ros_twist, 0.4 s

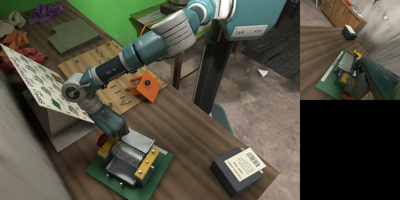R 439 -536 910, 0 1 -100, 57 82 0, 4, tips 17 33 107, 18 58 109, 7 45 63, -10 43 56, -22 42 51. Base. Camera 838 -438 1556, -64 4 -77, 8 100 -2

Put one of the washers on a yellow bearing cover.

twist: {linear: {x: 0.000, y: -0.001, z: -0.021}, angular: {x: 0.00, y: 0.00, z: 0.00}}
gripper: {position: 0.000}
thumb: {thumb_x: 0.000, thumb_y: 0.000, thumb_z: 0.000}
index: {index_x: 0.000, index_y: 0.000, index_z: 0.000}
middle: {middle_x: 0.000, middle_y: 0.000, middle_z: 0.000}
ring: {ring_x: 0.000, ring_y: 0.000, ring_z: 0.000}
little: {little_x: 0.000, little_y: 0.000, little_z: 0.000}
cmd_vel: {linear: {x: 0.000, y: 0.000}, angular: {z: 0.000}}
